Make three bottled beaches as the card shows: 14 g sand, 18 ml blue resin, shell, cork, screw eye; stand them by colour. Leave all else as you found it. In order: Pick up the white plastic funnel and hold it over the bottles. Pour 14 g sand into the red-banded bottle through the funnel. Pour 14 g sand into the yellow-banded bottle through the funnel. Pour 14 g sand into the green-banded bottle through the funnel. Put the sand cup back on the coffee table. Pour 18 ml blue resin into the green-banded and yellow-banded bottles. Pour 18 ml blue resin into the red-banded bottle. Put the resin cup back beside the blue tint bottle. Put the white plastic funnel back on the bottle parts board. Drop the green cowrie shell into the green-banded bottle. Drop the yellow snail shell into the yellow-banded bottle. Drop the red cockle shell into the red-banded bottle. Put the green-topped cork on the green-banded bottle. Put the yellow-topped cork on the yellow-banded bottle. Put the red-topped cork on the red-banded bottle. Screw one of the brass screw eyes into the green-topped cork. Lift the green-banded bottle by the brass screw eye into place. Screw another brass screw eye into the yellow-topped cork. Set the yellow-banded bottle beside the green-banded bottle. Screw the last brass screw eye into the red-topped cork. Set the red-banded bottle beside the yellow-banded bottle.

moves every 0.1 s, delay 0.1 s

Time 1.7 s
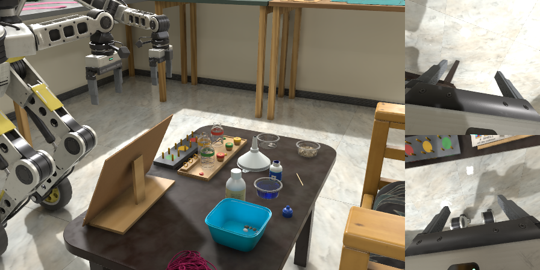C523 R427594543500600500461500408110e370545499 L457611649500600500539500592110e405550698

hold
B500500503
B500500510
B500500521
B500500531
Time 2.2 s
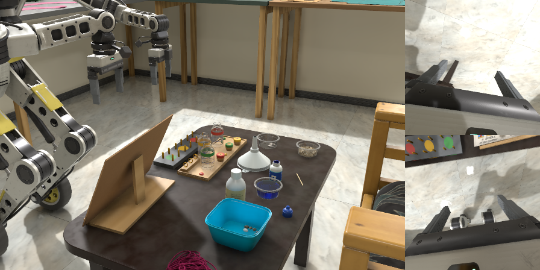C523 R428594545500600500463500407110e372545499 L456611652500600500537500593110e404550699

R500500501 L500500501 B500500541
B500500549
B500500557
L499500500 B500500564
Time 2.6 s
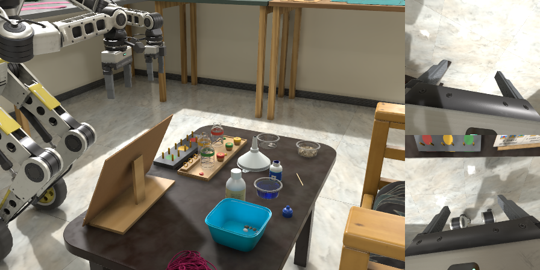C523 R435594559500600500476500403110e384545505 L448611668500600500524500597110e391550707

R501500501 B500500569
B500500573
L500500501 B500500576
B500500578
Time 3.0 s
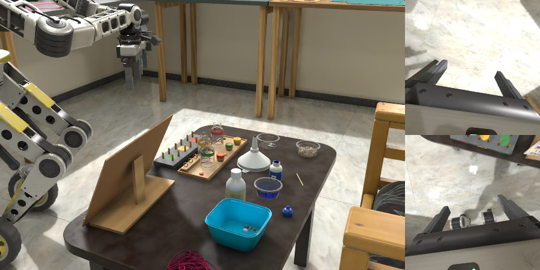C523 R442594583500600500497500400110e403545518 L431611692500600500502500600110e367550718

B500500578
B500500577
B500500574
B500500570
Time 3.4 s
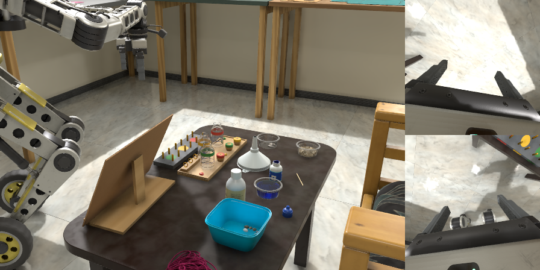C523 R443594610500600500521500402110e421545538 L406611714500600500479500598110e338549723

B500500564
B500500557
R500500499 L501500499 B500500550
B500500542
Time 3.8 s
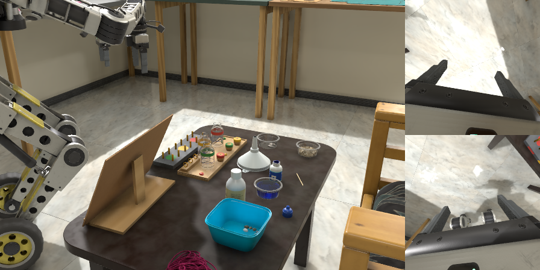C523 R439594631500600500540500408110e431545557 L383611726500600500460500592110e314549722

B500500533
B500500523
L501500500 B500500512
R500500499 B502500503
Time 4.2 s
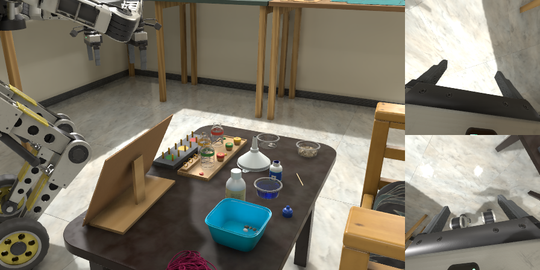C523 R436594640500600500548500412110e435545568 L372611730500600500452500588110e301550720

B507500500
B515500500
B525500500
B533500500
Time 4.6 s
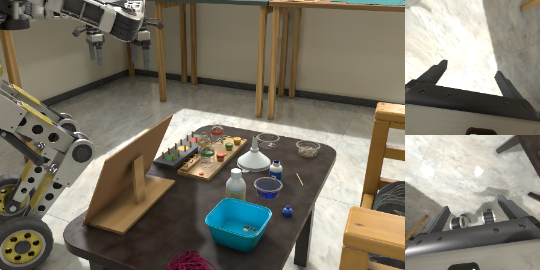C523 R440594642500600500548500412110e439545570 L376611732500600500452500588110e303550721

B541500500
B547500500
B553500500
B558500501
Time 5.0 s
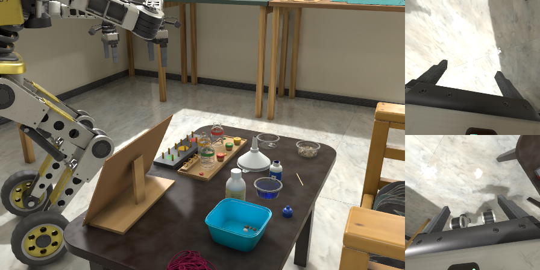C523 R457594652500600500548500412110e454545578 L392611741500600500452500588110e319550729

B563500501
B566500500
B567500500
B568500500
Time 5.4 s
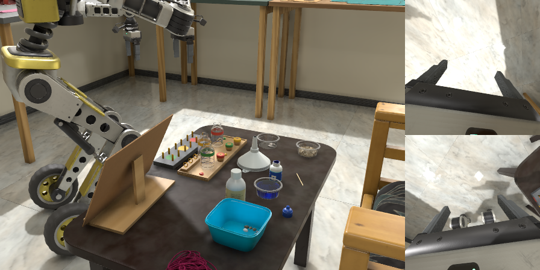C523 R481594665500600500548500412110e478545592 L417611755500600500452500588110e343550742

B568500500
B567500500
B565500500
B561500500
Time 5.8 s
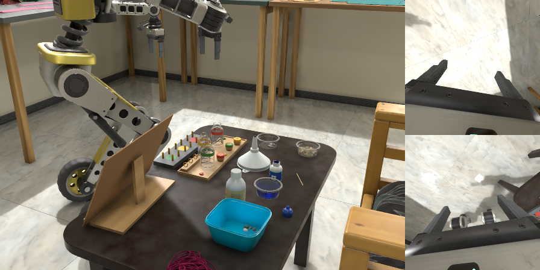C523 R508594680500600500548500412110e505545606 L444611770500600500452500588110e369550757

B556500500
B550500500
B544500500
B538500501
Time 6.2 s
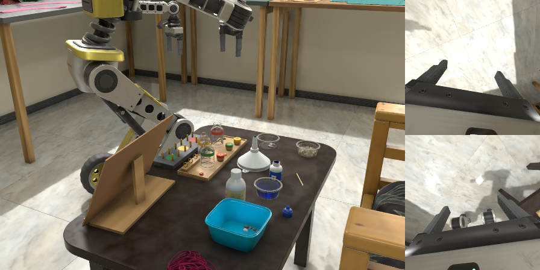C523 R529594692500600500548500412110e527545618 L465611781500600500452500588110e392550769

B530500501
B521500500
B513500499
hold
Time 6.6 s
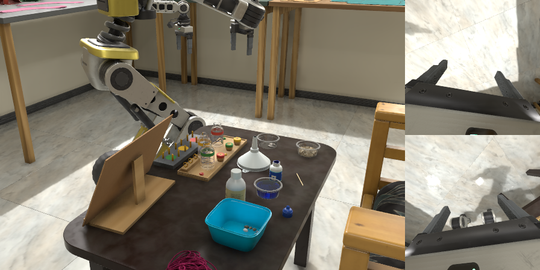C523 R540594697500600500548500412110e539545625 L475611787500600500452500588110e404550776

B500500497
B499500493
B500500487
B501500482
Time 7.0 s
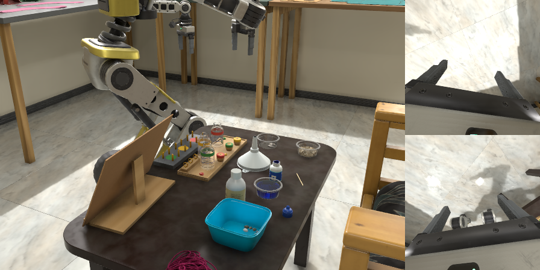C523 R541594696500600500547500412110e540545625 L478611787500600500453500588110e406550777

B501500477
L501500500 B500500472
R501500499 B500500467
B500500462
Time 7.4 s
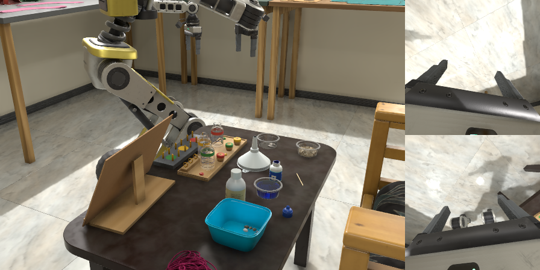C523 R543594688500600500540500408110e537545617 L488611783500600500460500592110e414550779

B500500458
L500500499 B500500453
B500500449
B500500445
